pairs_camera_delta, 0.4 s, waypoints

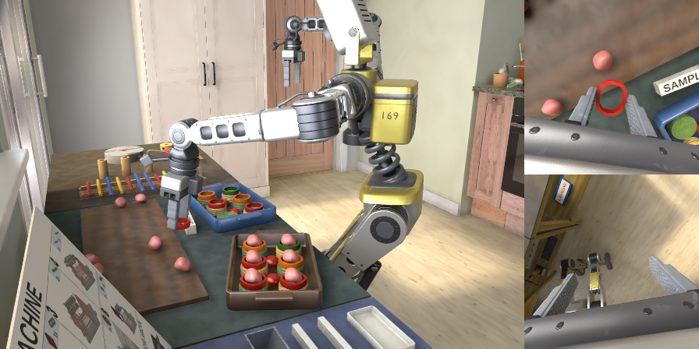R 116 -353 1737, 2 95 30, 38 -29 88, 110. L -196 104 1062, -15 93 34, 30 -29 91, 45. Base. Camera 502, -2 -95 -30

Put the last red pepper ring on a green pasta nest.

L: position x=+80 y=-33 z=+117 rotation rx=+0.3 ry=+0.2 rz=-0.3 grip=-1 | base forward=+0 left=+0 turn_left=+0.0
